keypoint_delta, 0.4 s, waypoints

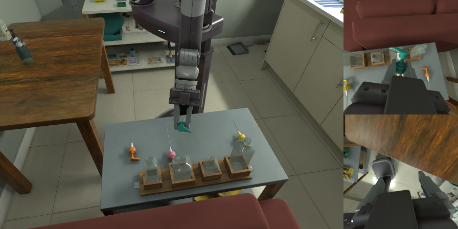R -508 419 1161, 0 100 0, -68 0 73, 94. L 35 552 480, -9 82 -57, -99 0 15, 27. Camera 789, 0 72 69, 100 0 0

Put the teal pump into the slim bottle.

R500500500500500500501500501 L452467473475407432454407426
